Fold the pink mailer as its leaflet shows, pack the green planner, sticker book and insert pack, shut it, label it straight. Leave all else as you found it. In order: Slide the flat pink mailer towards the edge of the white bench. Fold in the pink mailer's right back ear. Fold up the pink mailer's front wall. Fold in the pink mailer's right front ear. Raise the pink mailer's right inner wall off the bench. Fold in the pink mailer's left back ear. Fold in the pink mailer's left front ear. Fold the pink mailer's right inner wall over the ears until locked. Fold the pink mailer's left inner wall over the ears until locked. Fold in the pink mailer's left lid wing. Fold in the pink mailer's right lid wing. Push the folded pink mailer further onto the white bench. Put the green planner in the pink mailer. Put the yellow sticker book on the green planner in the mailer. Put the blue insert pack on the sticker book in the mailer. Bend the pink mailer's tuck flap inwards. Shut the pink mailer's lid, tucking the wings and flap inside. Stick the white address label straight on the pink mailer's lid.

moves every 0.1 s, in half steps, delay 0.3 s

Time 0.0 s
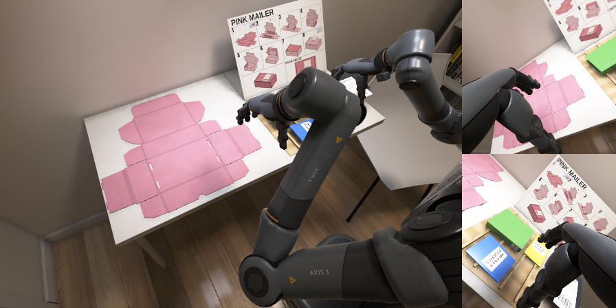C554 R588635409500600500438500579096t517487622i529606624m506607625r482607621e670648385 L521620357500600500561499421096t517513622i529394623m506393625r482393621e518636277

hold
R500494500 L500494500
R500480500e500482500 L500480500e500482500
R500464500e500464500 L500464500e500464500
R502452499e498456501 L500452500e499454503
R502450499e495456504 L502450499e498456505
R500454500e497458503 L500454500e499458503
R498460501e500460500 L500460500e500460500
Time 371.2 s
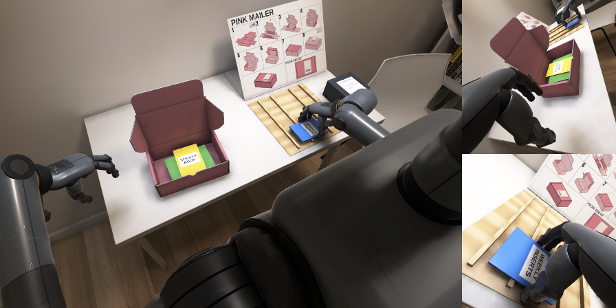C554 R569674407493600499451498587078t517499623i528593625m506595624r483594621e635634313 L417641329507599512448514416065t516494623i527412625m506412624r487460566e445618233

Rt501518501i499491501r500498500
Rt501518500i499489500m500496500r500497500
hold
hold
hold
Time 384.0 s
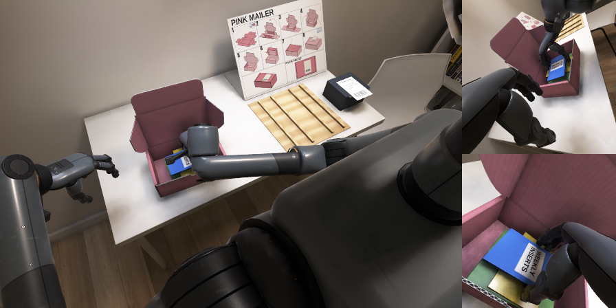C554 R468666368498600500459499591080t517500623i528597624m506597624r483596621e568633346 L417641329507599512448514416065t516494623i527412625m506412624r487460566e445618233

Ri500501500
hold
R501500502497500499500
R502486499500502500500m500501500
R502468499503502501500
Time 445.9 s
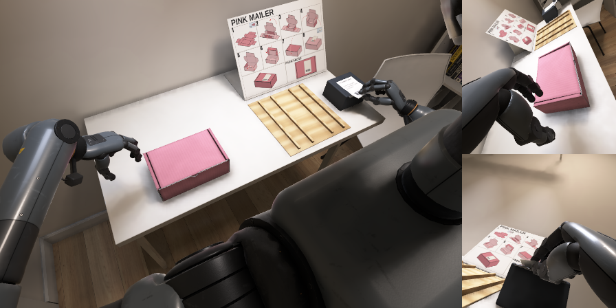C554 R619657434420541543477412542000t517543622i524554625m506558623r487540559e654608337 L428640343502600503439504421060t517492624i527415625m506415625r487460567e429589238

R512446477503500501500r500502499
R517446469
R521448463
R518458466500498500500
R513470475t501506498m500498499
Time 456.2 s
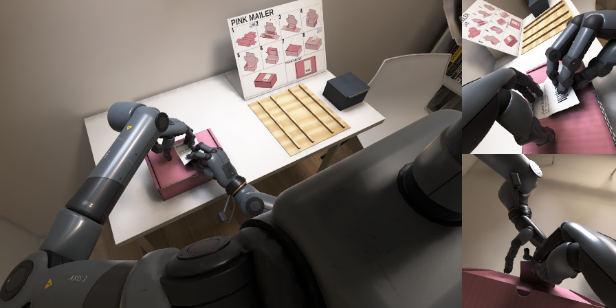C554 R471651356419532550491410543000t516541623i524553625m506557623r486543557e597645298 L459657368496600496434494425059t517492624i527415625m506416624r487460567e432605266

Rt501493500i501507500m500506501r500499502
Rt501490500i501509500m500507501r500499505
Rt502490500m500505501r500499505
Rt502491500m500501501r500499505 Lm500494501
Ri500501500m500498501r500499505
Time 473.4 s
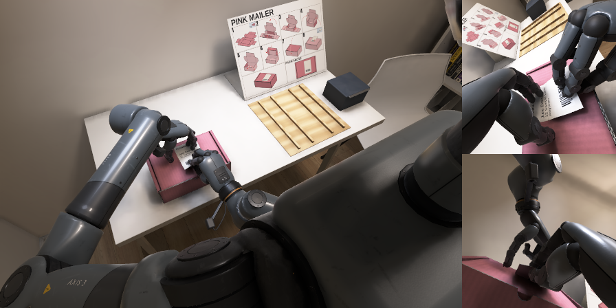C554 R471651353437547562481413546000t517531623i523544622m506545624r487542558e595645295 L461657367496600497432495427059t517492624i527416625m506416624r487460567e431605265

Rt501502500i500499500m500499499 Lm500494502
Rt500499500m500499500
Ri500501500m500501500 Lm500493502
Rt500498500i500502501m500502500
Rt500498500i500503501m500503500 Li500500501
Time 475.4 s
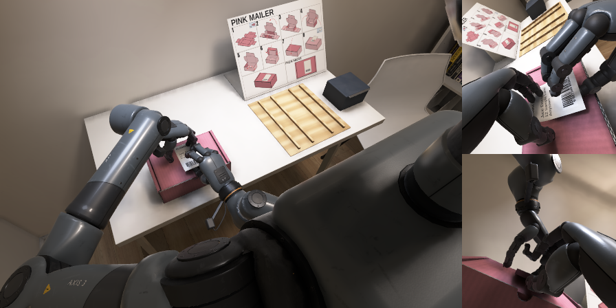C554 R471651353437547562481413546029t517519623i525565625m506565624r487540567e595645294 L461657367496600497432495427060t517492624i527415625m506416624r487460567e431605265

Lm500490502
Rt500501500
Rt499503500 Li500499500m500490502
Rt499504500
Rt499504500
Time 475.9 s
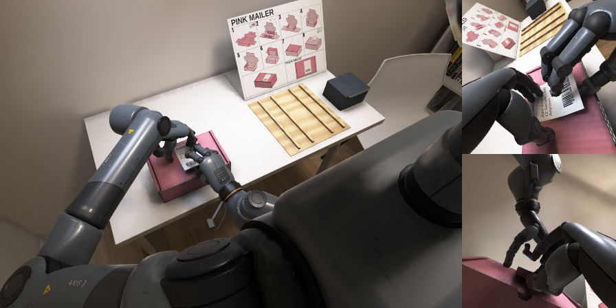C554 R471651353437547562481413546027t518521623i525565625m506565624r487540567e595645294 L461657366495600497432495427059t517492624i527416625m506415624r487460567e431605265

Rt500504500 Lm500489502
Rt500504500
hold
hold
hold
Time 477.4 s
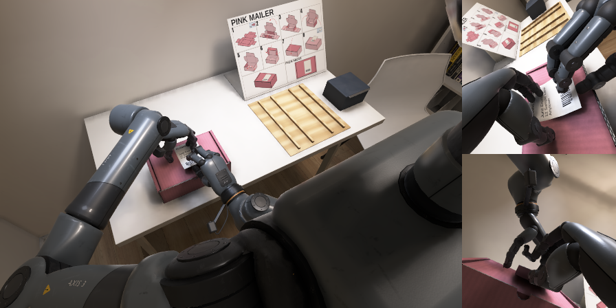C554 R472650350437547562481413546019t517529623i525565625m506565624r487540567e597644293 L460657366495600497432495426060t517492624i527415625m506415625r487460567e431605265

hold
hold
hold
R498504505
hold
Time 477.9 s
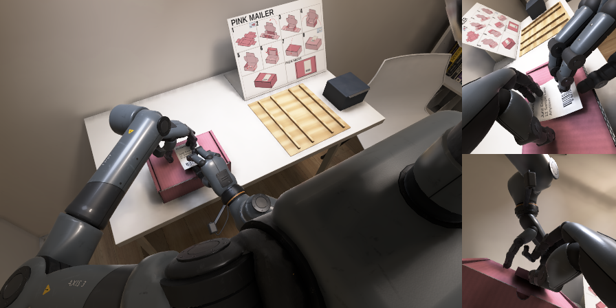C554 R473650350437547562481413546019t517529623i525565625m506565624r487540567e597644293 L460657366495600497432495426060t517492624i527415625m506415625r487460567e431605265

hold
Lm500488501
hold
Rt500497500i500503500m500503500
R502500499
R504500494
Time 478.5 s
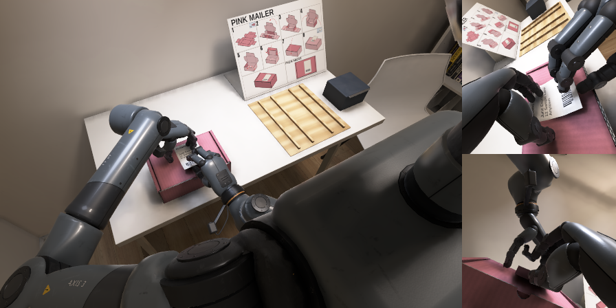C554 R472650350437547562481413546019t517529623i525565625m506565624r487540567e597644293 L460657366495600497432495426060t517492624i527415625m506415625r487460567e431605265

R508500488 Lm500490502
R514496483
R524490481
R539484483
R559480496
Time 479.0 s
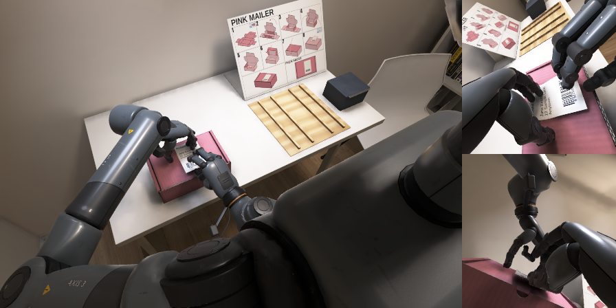C554 R474650348437547562481413546025t517526623i525568625m506568624r487540567e598644292 L460657366495600497432495426061t517492624i527415625m506414624r487460567e431605265

R576474510502500499500e574484494
R588470521e586482508 Lm500491502
R587470525e584476507
R571474522e568474501
R550482515
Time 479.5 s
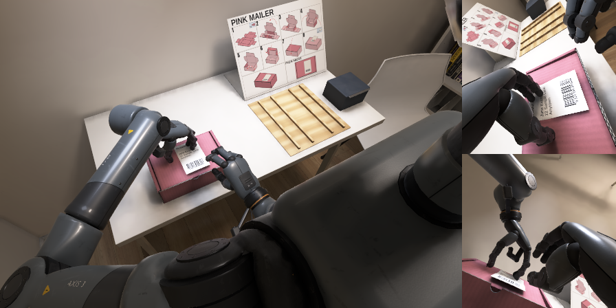C554 R489644346437547562481413546025t517526623i525568625m506568624r487540567e611641288 L460657366495600497432495426061t517492624i527415625m506414624r487460567e431605265

R526492509
hold
hold
hold
Lm500491502
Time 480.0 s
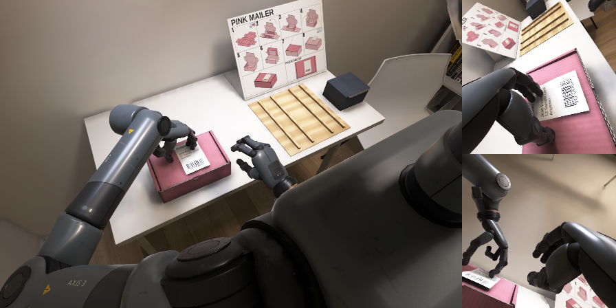C554 R504638350437547562481413546025t517526623i525568625m506568624r487540567e627635288 L460657366495600497432495426060t517492624i527415625m506415625r487460567e431605265

L497512499
L499498498497500503500
L499484494501500506500
L505482482
L511484471m500505499
L514496463m500508498
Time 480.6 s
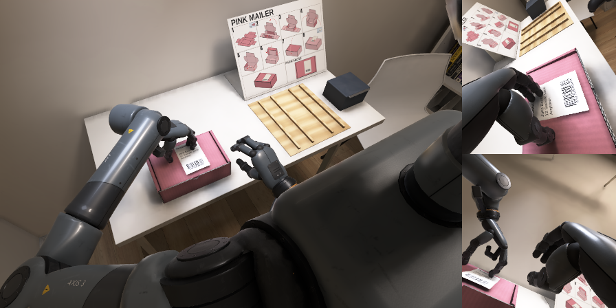C554 R504639350437547562481413546025t517526623i525568625m506568624r487540567e627635288 L460656366495600497433494426062t517492624i527415625m506411626r487460567e431605264

L515508465m500508498
L510518478
R501500502 L504522494500500500500
L500522500
L500516500
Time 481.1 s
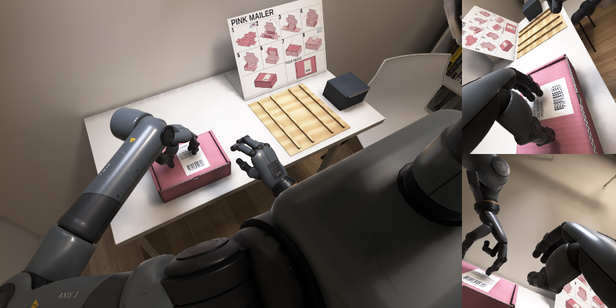C554 R504639350437547562481413546025t517526623i525568625m506568624r487540567e627635288 L463654359492600498433493426061t517492624i527415625m506413625r487460567e430603257

L497514499
L497512499
L497498499
L498482496
L507476486
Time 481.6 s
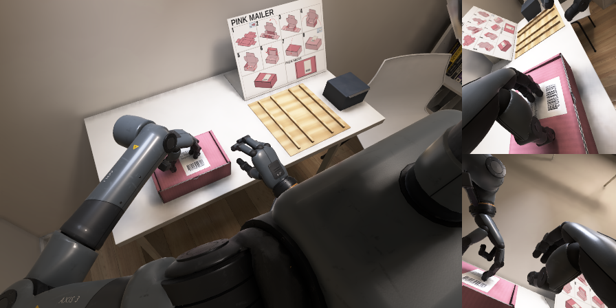C554 R504638350437547562481413546025t517526623i525568625m506568624r487540567e627635288 L464657358493600499433494426060t517492624i527416625m506415624r487460567e431604256

L516484471
L520498465
L517508469
L511516480
L504522494
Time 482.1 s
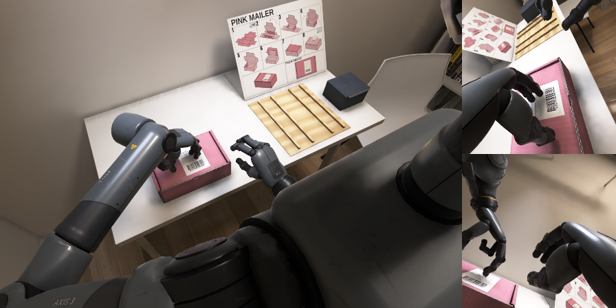C554 R504639350437547562481413546025t517526623i525568625m506568624r487540567e627635288 L465654355493600498433493426060t517492624i527415625m506415624r487460567e430602254

L500522500
L498516501
hold
L497512499
hold
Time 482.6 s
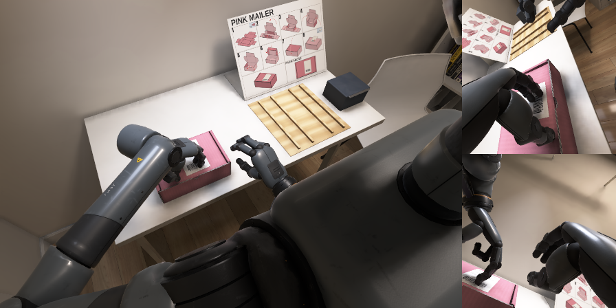C554 R504639350437547562481413546025t517526623i525568625m506568624r487540567e627635288 L468657351493600498433494426060t517492624i527416625m506415624r487460567e431602250

hold
hold
L497494499494500502500
L498480501492500501500i500498500
L508476509
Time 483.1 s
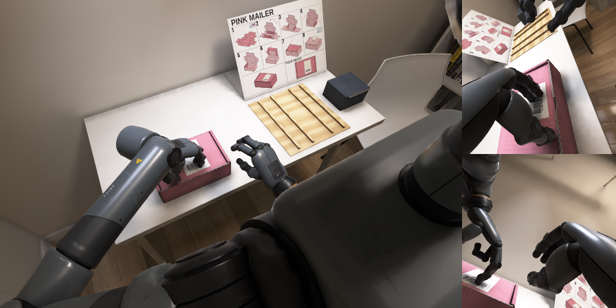C554 R504639350437547562481413546025t517526623i525568625m506568624r487540567e627635288 L468657351493600499433495426060t517492624i527416625m506415624r487460567e431602250

L520484511i500501500
L524496511i500501500
L523506512
L512518508
L503522503
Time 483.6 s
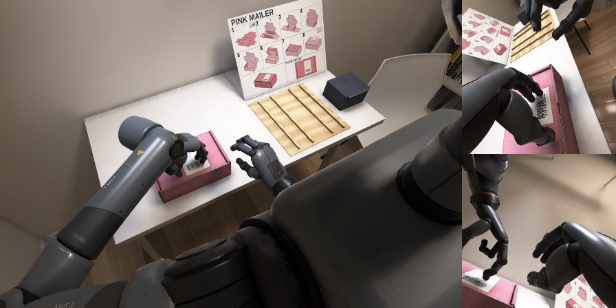C554 R504639350437547562481413546025t517526623i525568625m506568624r487540567e627635288 L470653352493600495433492427060t517492624i527415625m506415624r487460567e430602253

L501520497
L501514497
L499512498
L499510498
L499496498m500499501
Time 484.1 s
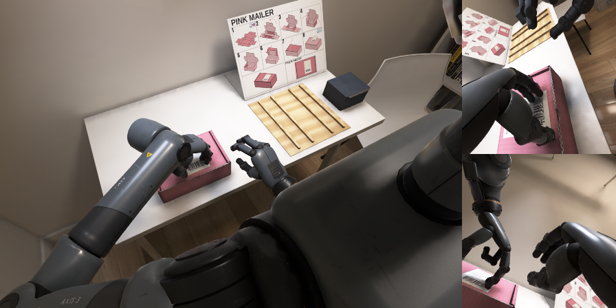C554 R504639350437547562481413546025t517526623i525568625m506568624r487540567e627635288 L472657354493600496433492427059t517492624i527416625m506416624r487460567e431605255

L497482503m500498501
L483476531i500499500
L469482559m500500499
L464496572m500501500
L465506570
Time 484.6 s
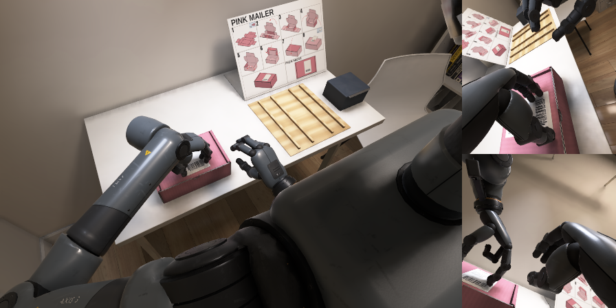C554 R504639350437547562481413546025t517526623i525568625m506568624r487540567e627635288 L472655355493600496433492427060t517492624i527415625m506414625r487460567e431605255

L479516542
L492520512
L499518498
L500516496
L498516496
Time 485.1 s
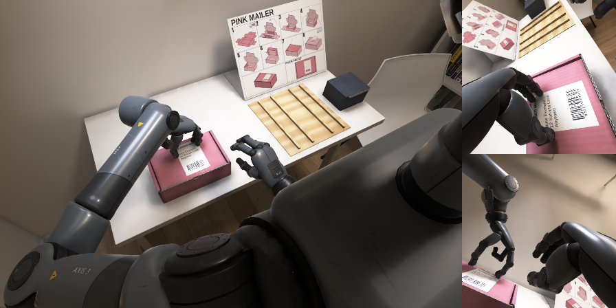C554 R504639350437547562481414546025t517526623i525568625m506568624r487540567e627635288 L464656370493600495432492427060t517492624i527415625m506415625r487460567e432606269

L498514496m500499500
L498500496
L496484495
L483478490
L465482480i500501500
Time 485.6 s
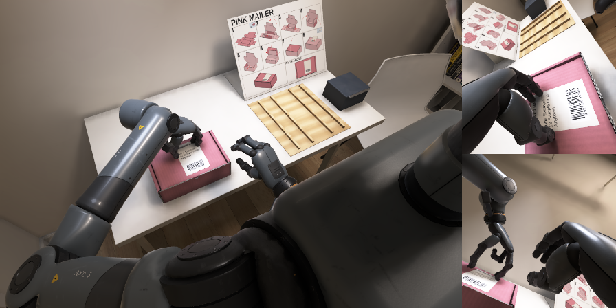C554 R504639350437547562481413546025t517526623i525568625m506568624r487540567e627635288 L464657370494600497432493427060t517492624i527415624m506415624r487460567e433607268

L457494475
L457506477
L474518485
L491522495
L500520500
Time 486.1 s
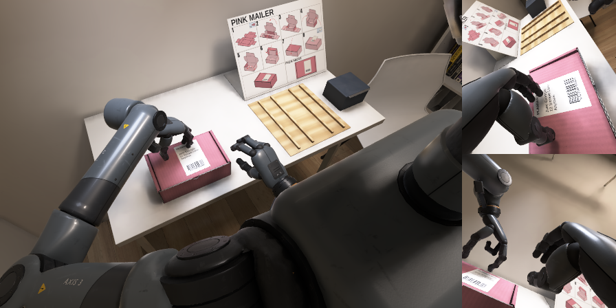C554 R504639350437547562481413546025t517526623i525568625m506568624r487540567e627635288 L457653366493600496433492427060t517492624i527415625m506415624r487460567e431603265

L500516500
hold
L499512498i500499501m500499501
L500498500i500498501
L502482495m500498501
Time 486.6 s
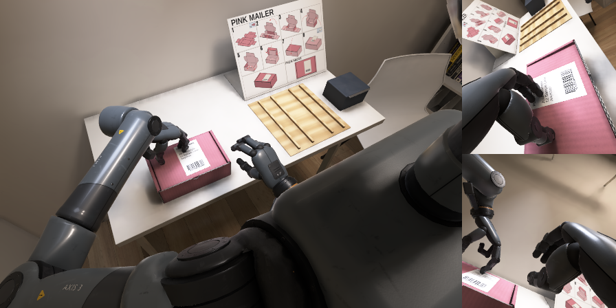C554 R504638350437547562481413546025t517526623i525568625m506568624r487540567e627635288 L454657364493600497432493427059t517492624i527416624m506416624r487460567e431604262

L518478470i500499500
L531484441m500500499
L537496425m500501500
L537508429
L523518457
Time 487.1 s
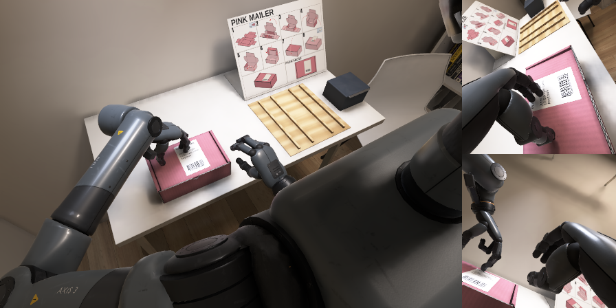C554 R504639350437547562481414546025t517526623i525568625m506568624r487540567e627635288 L457654360493600495433492427061t517492624i527415625m506414625r487460567e430602260

L507524486
L500522500
L501516502
Lm500498500
L497512499
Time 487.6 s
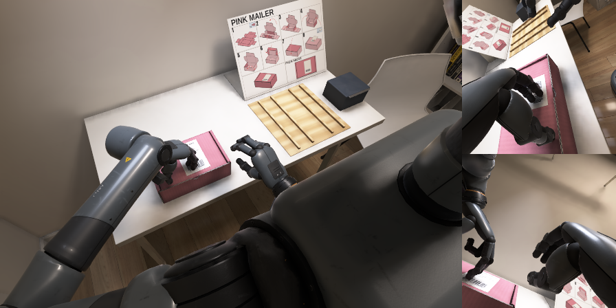C554 R504639350437547562481413546025t517526623i525568625m506568624r487540567e627635288 L463657348493600496433492427060t517492624i527415625m506416625r487460567e430600248

Li500499500
Lm500497500
Li500498500
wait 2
Re507508536
R498500501e515514574
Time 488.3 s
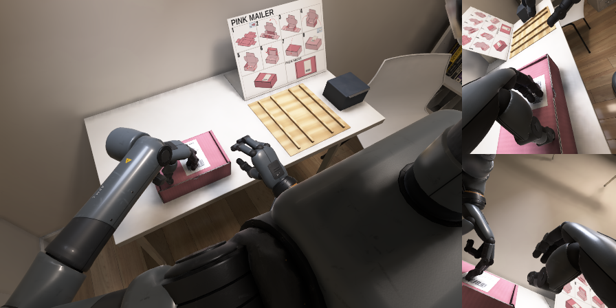C554 R504639350437547562481413546025t517526623i525568625m506568624r487540567e627635288 L463657348494600497432493427059t517492624i527416625m506415624r487460567e430601247

R497498503e513512590 Li500498500m500498501
R497498503e508506593
R496500502501500502500e503502592
R497500499e499500592
R498500501e493496590
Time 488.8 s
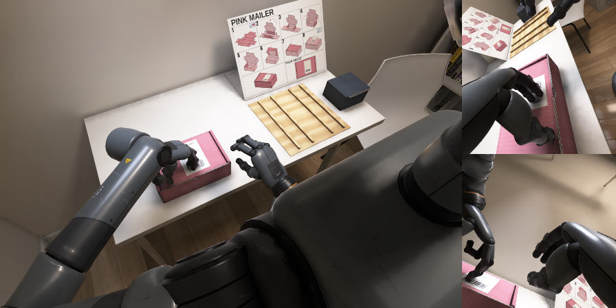C554 R504638350437547562481413546025t517526623i525568625m506568624r487540567e630637301 L463657348494600497432493427059t517492624i527416625m506415624r487460567e430601247

R496498502e488492588 Li500497500
R502498504t500496500i500504500m500504500e490488578 L498508501
R513494510t500490500i501510500m500510500e507482547 L498498501
R523490514t500488500i501512500m500511500e524480520 L496486500
R531488515m500508500e531478511 L488470498498498501500i500500501m500498501
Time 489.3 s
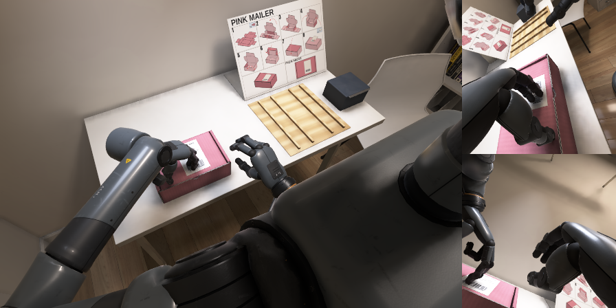C554 R504638350437546562481413546026t517526623i525568625m506568624r487540567e629637326 L463657348494600497432493427060t517492624i527416625m506415624r487460567e430601247

R529490511 L473460494499498498500i500502500m500501500
R516494506i500501500 L450460491503496497500
L429466487504496494500m500502499
L417470484504496494500
L414472483504494494500e497462477
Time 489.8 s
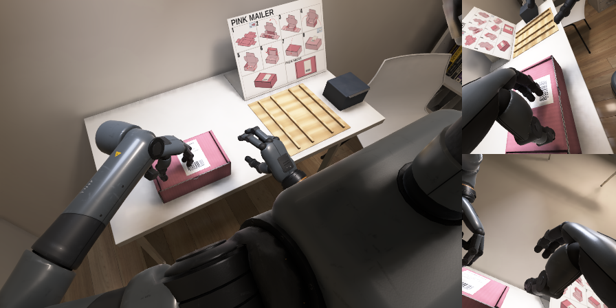C554 R510636353437547562481413546050t517514623i527580625m506580624r487540567e634631333 L459650348494600496433493426061t517492624i527414625m506413625r487460567e429597247

R500500500 L417470484502494495500
L421472484502496495500
L436478489503496497500
L457486492
L481494495
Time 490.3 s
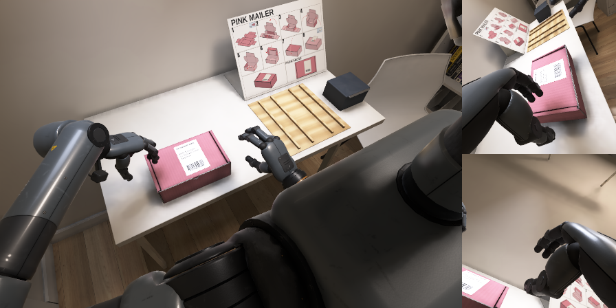C554 R510636353437547562481413546050t517513623i527580625m506580624r487540567e634631333 L437642343500600499437500423060t517492624i527415625m506415624r487460567e428587239

L496498500500500500500
hold
hold
hold
hold
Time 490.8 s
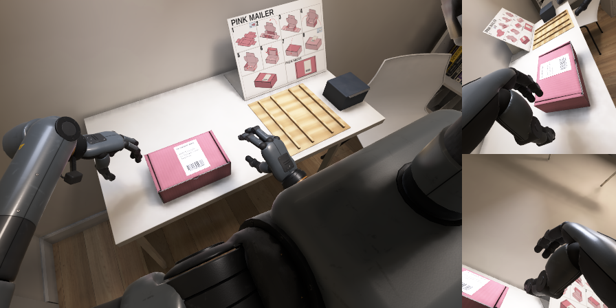C554 R510636354437547562481413546050t517513623i527580625m506580624r487540567e634631333 L429640342501600501438502422060t517492624i527415625m506415624r487460567e428586238

R501500497
R501498497
hold
hold
hold
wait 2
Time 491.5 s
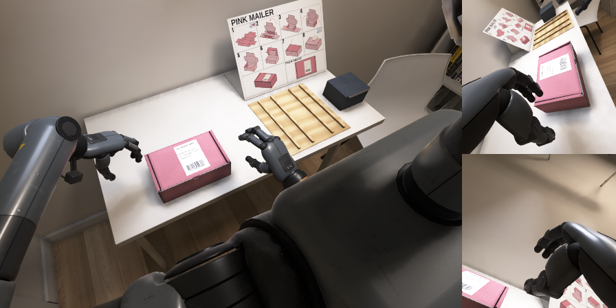C554 R510636353437547562481413546050t517513623i527580625m506580624r487540567e634631333 L429640342501600501438501422060t517492624i527415625m506415624r487460567e428586238

hold
hold
hold
hold
hold
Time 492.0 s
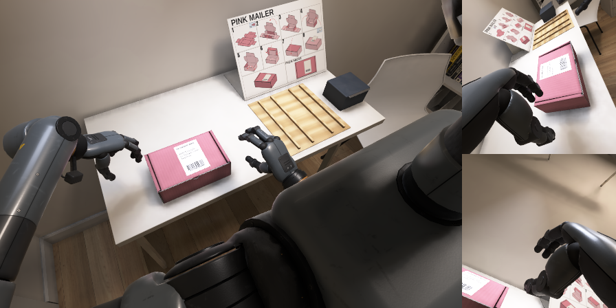C554 R510636353437547562481413546050t517513623i527580625m506580624r487540567e634631333 L429640342501600501438501422060t517492624i527415625m506415624r487460567e428586238

hold
hold
hold
hold
hold
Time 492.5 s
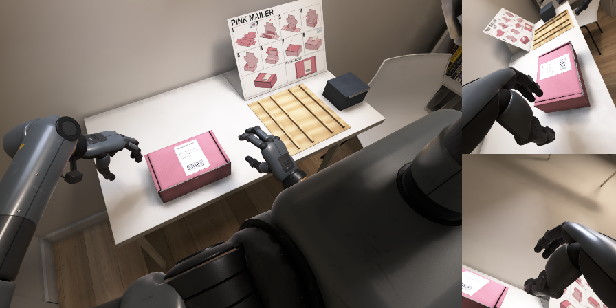C554 R510636353437547562481413546050t517513623i527580625m506580624r487540567e634631333 L429640342501600501438501422060t517492624i527415625m506415624r487460567e428586238

done
